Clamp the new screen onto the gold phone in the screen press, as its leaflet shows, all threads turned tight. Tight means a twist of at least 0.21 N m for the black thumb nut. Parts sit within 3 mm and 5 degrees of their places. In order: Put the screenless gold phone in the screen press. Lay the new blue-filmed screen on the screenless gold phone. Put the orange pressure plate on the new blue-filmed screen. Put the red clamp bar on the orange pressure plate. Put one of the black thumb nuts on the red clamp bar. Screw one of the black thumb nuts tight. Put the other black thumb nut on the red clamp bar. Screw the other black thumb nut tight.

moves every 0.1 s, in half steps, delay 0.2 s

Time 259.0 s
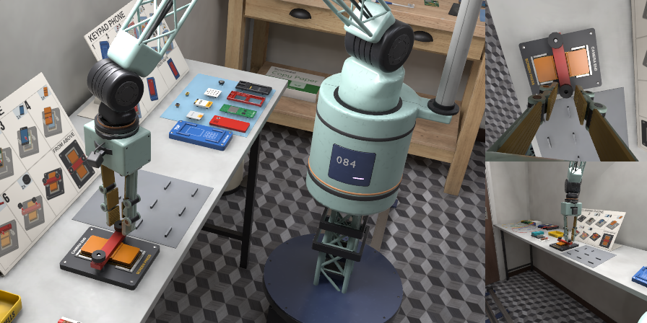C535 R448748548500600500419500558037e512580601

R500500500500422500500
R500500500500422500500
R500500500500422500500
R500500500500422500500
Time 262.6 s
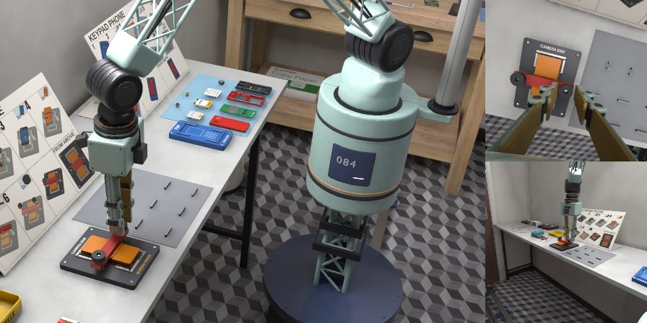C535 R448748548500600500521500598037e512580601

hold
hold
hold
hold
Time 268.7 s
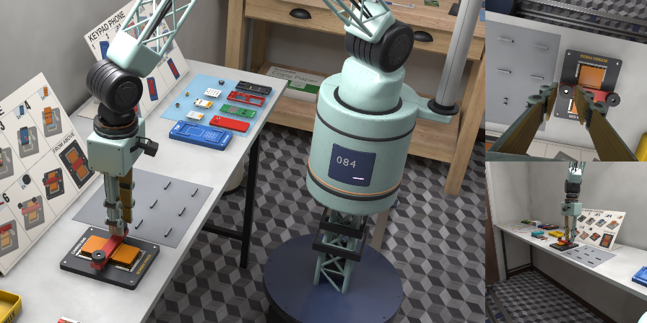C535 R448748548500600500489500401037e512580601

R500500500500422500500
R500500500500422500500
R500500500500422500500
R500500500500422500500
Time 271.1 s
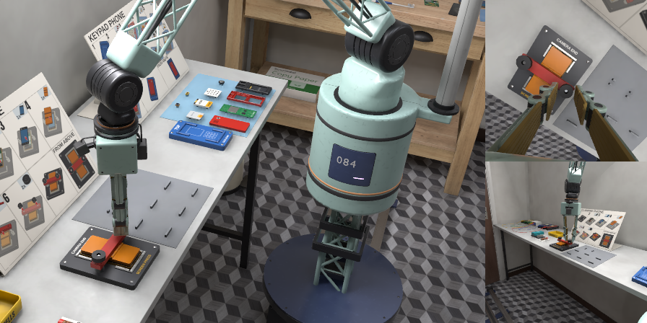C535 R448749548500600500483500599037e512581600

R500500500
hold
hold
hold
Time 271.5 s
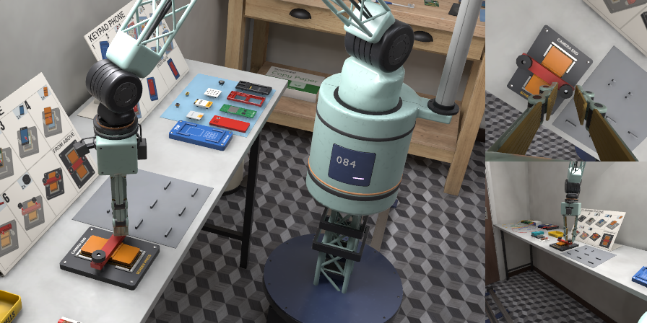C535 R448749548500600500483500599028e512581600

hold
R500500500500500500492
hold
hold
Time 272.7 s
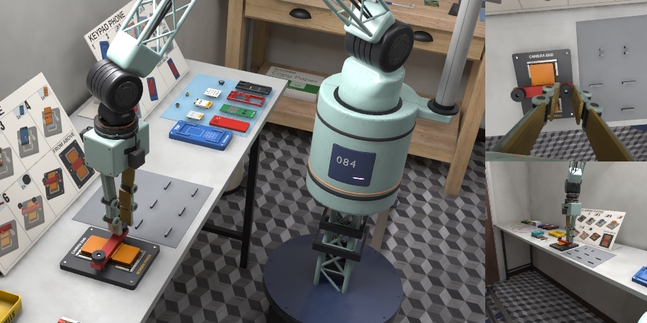C535 R448749548500600500564500576027e512580601

R500500500500578500500
R501500502500578500500
R501500502500578500500
R501500502502578499500
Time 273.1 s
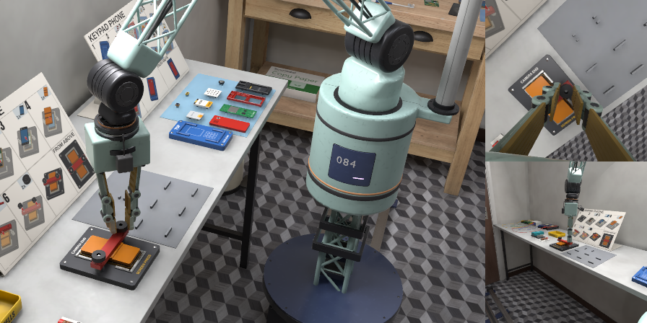C535 R448749548500600500597500526027e512580601

R501500502500578500500
R501500502500578500500
R501500502499578498500
R501500502502578499500
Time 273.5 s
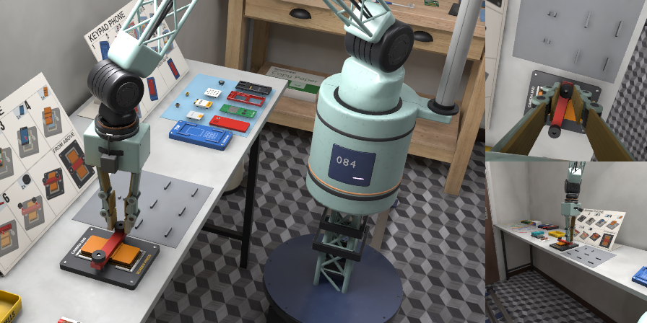C535 R448749548500600500594500466027e512580601

R501500502502580499500
R501500502499578498500
R501500502499578498500
R501500502500578500500
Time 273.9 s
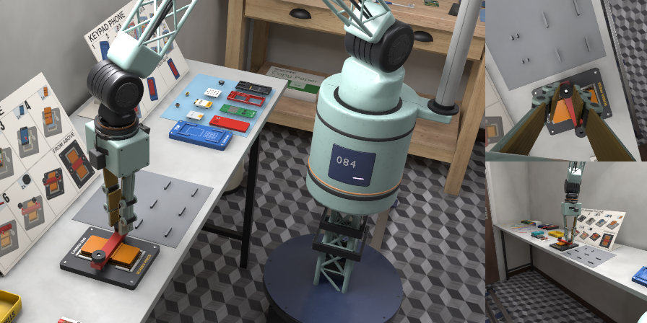C535 R448749548500600500558500418027e512580601

R501500502502578499500
R501500502499580498500
R501500502500578500500
R501500502500578500500
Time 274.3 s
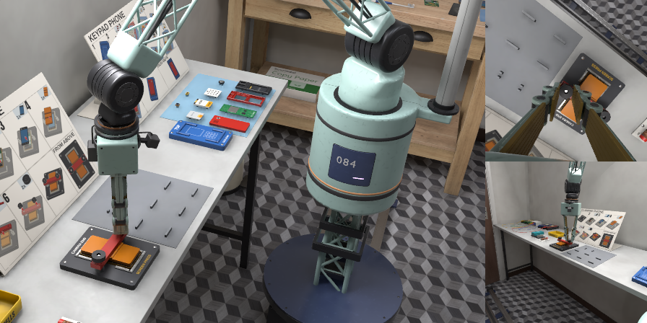C535 R448749548500600500500500400027e512580601

R501500502499578498500
R500500500499578498504
R500500500500578500500
R500500500500578500500
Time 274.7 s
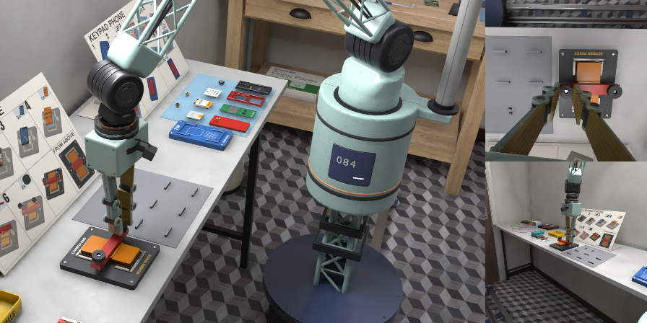C535 R448749548500600500444500417027e512581601

R501500502500578500500
R500500500500578500500
R500500500500580500500
R500500500500578500500
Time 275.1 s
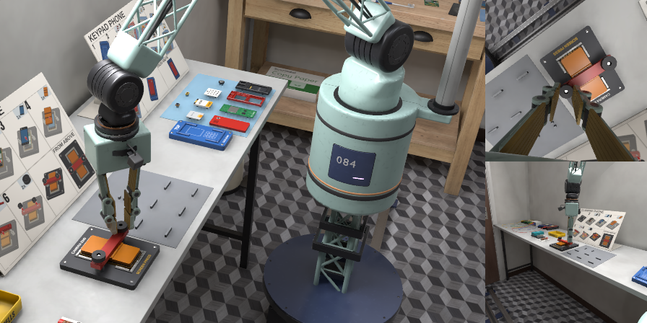C535 R448749548500600500407500464027e512580601

R500500500500578500500
R500500500500578500500
R500500500500578500500
R500500500500578500510
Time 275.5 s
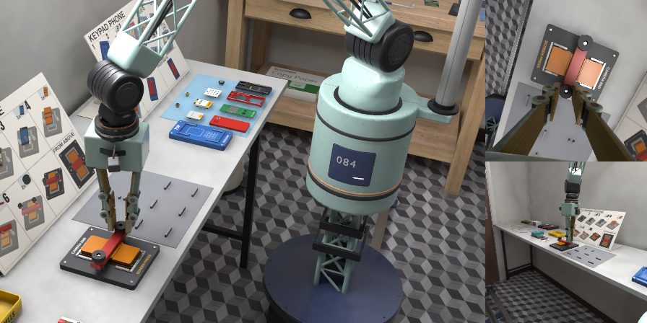C535 R448749548500600500403500525027e512580600

R500500500499558498500
R500500500500526500500
R500500500500504500500
hold
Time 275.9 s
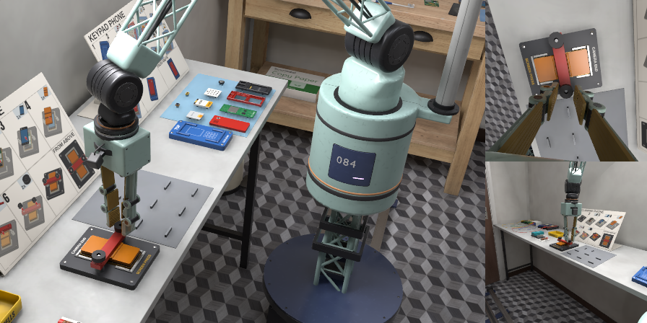C535 R448749548500600500422500562037e512581600

R498500501500478500500
R500500500500446500500
R500500500500426500500
R500500500500422500500
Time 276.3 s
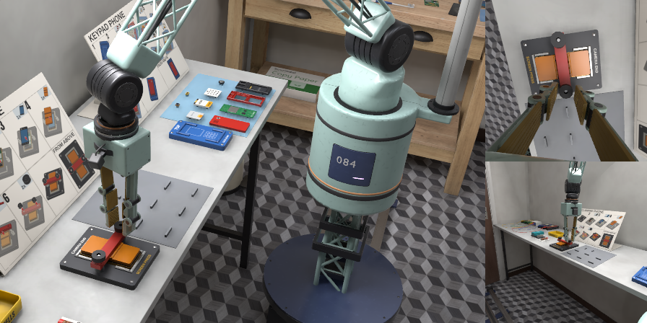C535 R448749548500600500411500545037e512581600

R500500500500422500500
R500500500500422500500
R500500500500422500500
R500500500500422500500
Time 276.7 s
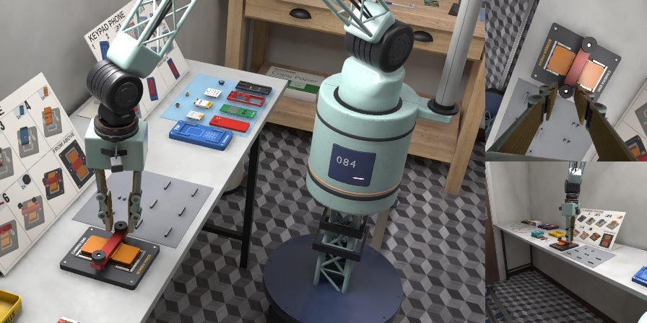C535 R448749548500600500401500486037e512581600

R500500500500422500500
R500500500500422500500
R500500500500422500500
R500500500500422500500
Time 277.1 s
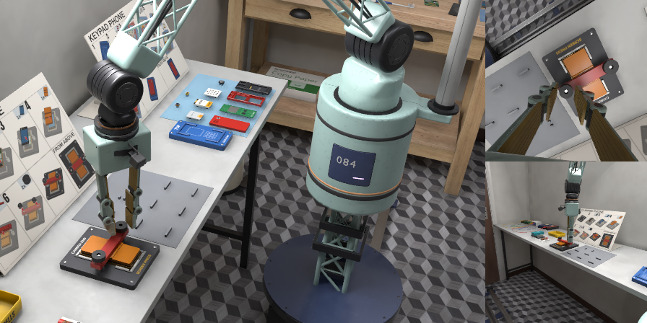C535 R448749548500600500427500432037e512581600

R500500500500422500500
R500500500500422500500
R500500500500422500500
R500500500500422500500
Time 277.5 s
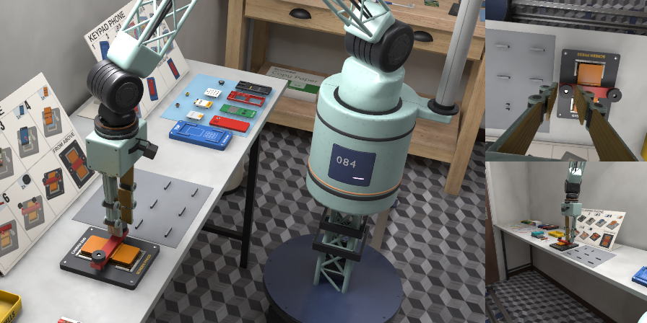C535 R448749548500600500479500402037e512581600

R500500500500422500500
R500500500500424500500
R501500502500422500500
R500500500500422500500
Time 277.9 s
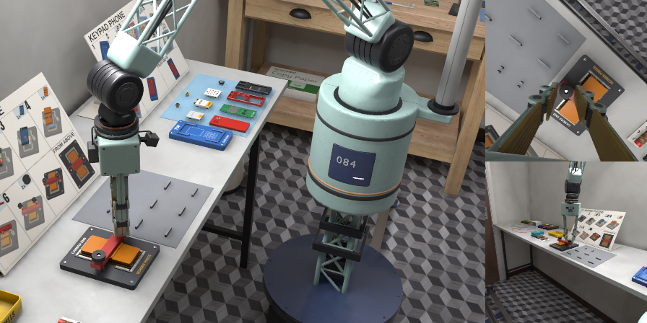C535 R448749548500600500538500407037e512581601

R500500500500424500500
R500500500500422500500
R500500500500422500500
R500500500500422500500
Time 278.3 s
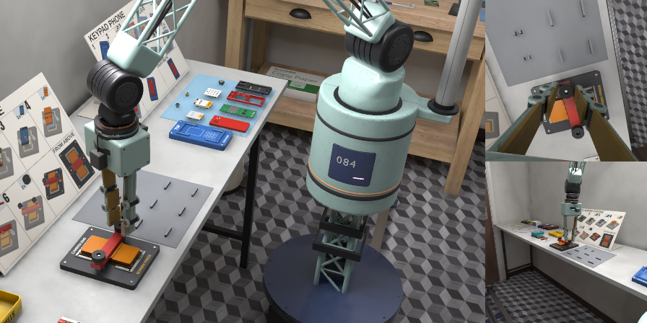C535 R448749548500600500584500446037e512580601

R500500500500422500500
R500500500500422500500
R500500500500422500500
R500500500500424500500
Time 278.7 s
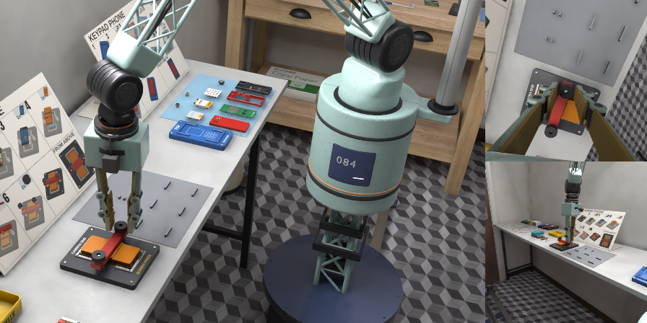C535 R448749548500600500600500504037e512581601

R500500500500422500500
R500500500500422500500
R500500500500424500500
R500500500500438500500
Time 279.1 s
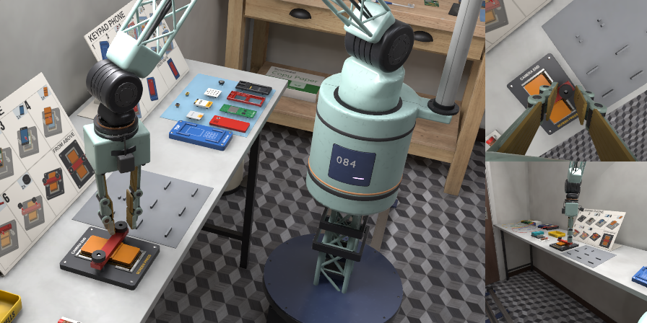C535 R448749548500600500580500560037e512581601

R500500500500468500500
hold
hold
R500500500500502500485
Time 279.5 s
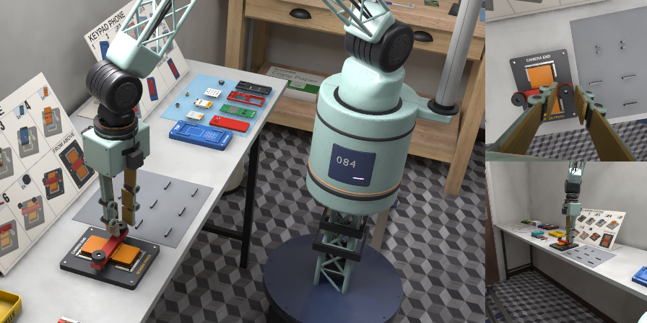C535 R448749548500600500559500580037e512581600

hold
hold
hold
hold
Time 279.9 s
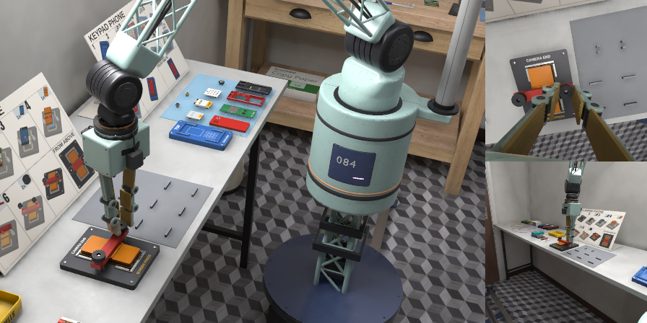C535 R448749548500600500560500580027e512581600

R501500502500500500492
hold
hold
R500500500500534500500
R500500500500568500500
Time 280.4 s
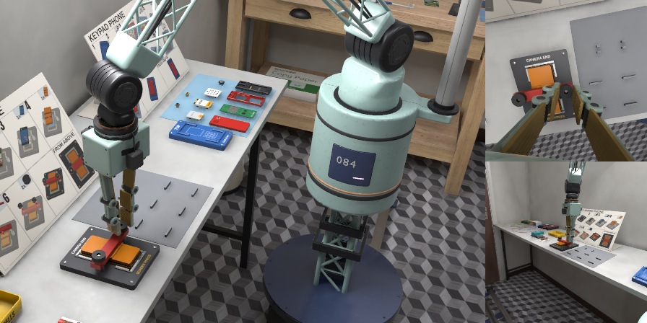C535 R448749548500600500560500580027e512581600

R501500502500578500500
R501500502500578500500
R500500500500578500500
R500500500500576500500
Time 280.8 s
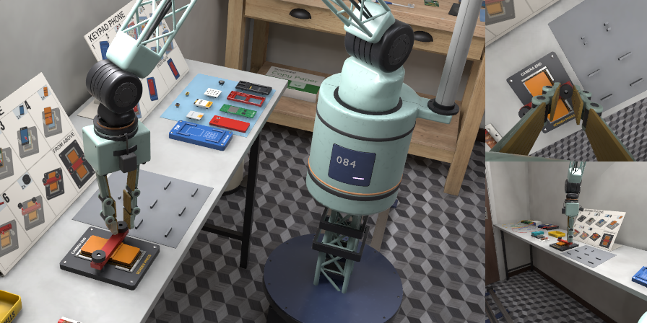C535 R448749548500600500590500543027e512581601

R500500500500578500500
R500500500500578500500
R500500500500578500500
R500500500500578500500
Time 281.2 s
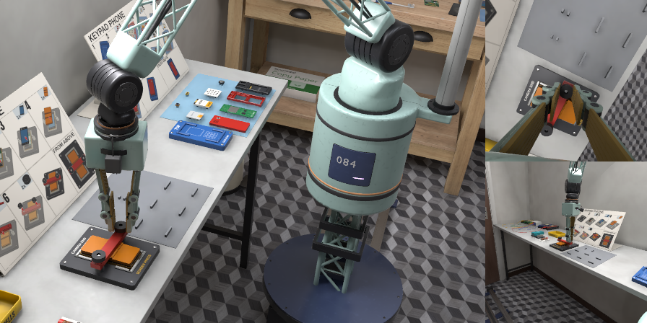C535 R448749548500600500599500484027e512581601

R500500500500578500500
R500500500500578500500
R500500500500578500500
R500500500500576500500
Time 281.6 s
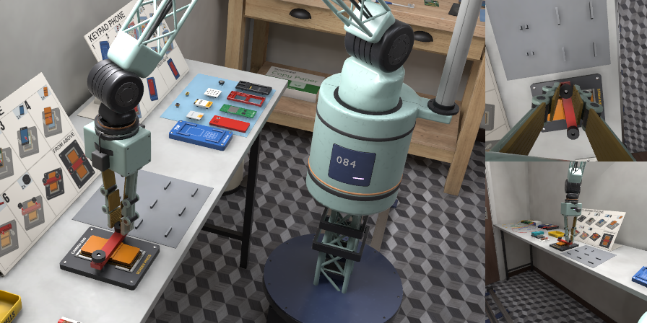C535 R448749548500600500572500430027e512580601

R500500500499576498500
R500500500499578498500
R500500500500578500500
R500500500500578500500
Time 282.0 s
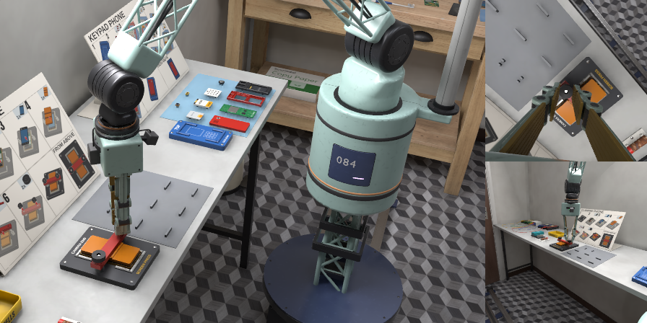C535 R448749548500600500520500402027e512581601

R500500500500578500500
R500500500500578500500
R500500500500578500500
R501500502500578500500
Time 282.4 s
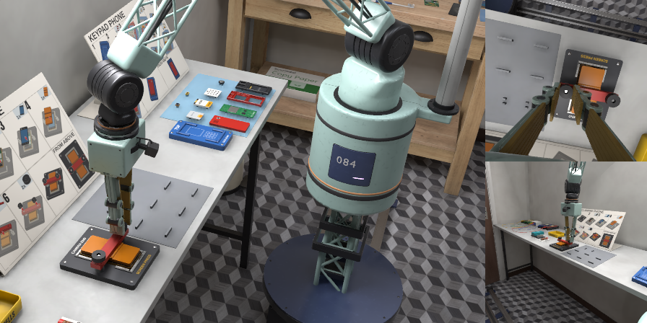C535 R448749548500600500460500408027e512581600

R501500502500578500500
R501500502500578500500
R501500502500578500500
R501502502500578500500
